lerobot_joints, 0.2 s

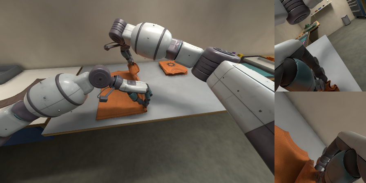R joints 123 22 -77 83 44 -95 45, 922 -57 928, 0 -37 -93, 100 3 -1, 0, tips 23 53 151, 31 70 155, 7 66 152. L joints 99 40 -65 121 92 -51 -19, 578 -95 857, 0 -34 -94, 0 94 -34, 0, tips 21 -54 151, 31 -65 154, 6 -67 154. Torso joints 272. Base. Head -8 42. Camera 263 -12 1228, 74 -11 -67, -14 -99 0
{"right_j1.pos": 123.3, "right_j2.pos": 21.8, "right_j3.pos": -77.2, "right_j4.pos": 82.5, "right_j5.pos": 43.9, "right_j6.pos": -94.6, "right_j7.pos": 44.8, "right_grip.pos": 0, "right_thumb_x.pos": 22.9, "right_thumb_y.pos": 52.7, "right_thumb_z.pos": 150.9, "right_index_x.pos": 30.8, "right_index_y.pos": 70.4, "right_index_z.pos": 154.8, "right_middle_x.pos": 6.6, "right_middle_y.pos": 66.1, "right_middle_z.pos": 152.3, "left_j1.pos": 99.3, "left_j2.pos": 39.9, "left_j3.pos": -65.3, "left_j4.pos": 121.2, "left_j5.pos": 91.5, "left_j6.pos": -50.8, "left_j7.pos": -18.7, "left_grip.pos": 0, "left_thumb_x.pos": 20.9, "left_thumb_y.pos": -53.9, "left_thumb_z.pos": 151.5, "left_index_x.pos": 31.4, "left_index_y.pos": -64.7, "left_index_z.pos": 153.9, "left_middle_x.pos": 6.1, "left_middle_y.pos": -66.5, "left_middle_z.pos": 153.9, "t1.pos": 272.3, "forward.pos": 0.0, "left.pos": 0.0, "turn_left.pos": 0.0, "pan.pos": -8.1, "tilt.pos": 42.0}

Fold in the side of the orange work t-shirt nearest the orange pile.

{"right_j1.pos": 123.4, "right_j2.pos": 21.4, "right_j3.pos": -77.3, "right_j4.pos": 82.1, "right_j5.pos": 44.3, "right_j6.pos": -94.5, "right_j7.pos": 43.8, "right_grip.pos": 0, "right_thumb_x.pos": 24.5, "right_thumb_y.pos": 70.0, "right_thumb_z.pos": 143.5, "right_index_x.pos": 29.3, "right_index_y.pos": 52.5, "right_index_z.pos": 147.6, "right_middle_x.pos": 6.8, "right_middle_y.pos": 62.3, "right_middle_z.pos": 150.3, "left_j1.pos": 99.3, "left_j2.pos": 40.0, "left_j3.pos": -65.3, "left_j4.pos": 121.2, "left_j5.pos": 91.7, "left_j6.pos": -50.8, "left_j7.pos": -18.9, "left_grip.pos": 0, "left_thumb_x.pos": 24.3, "left_thumb_y.pos": -73.2, "left_thumb_z.pos": 143.4, "left_index_x.pos": 29.1, "left_index_y.pos": -50.5, "left_index_z.pos": 147.6, "left_middle_x.pos": 6.7, "left_middle_y.pos": -59.9, "left_middle_z.pos": 150.5, "t1.pos": 272.3, "forward.pos": 0.0, "left.pos": 0.1, "turn_left.pos": 0.0, "pan.pos": -8.2, "tilt.pos": 42.0}
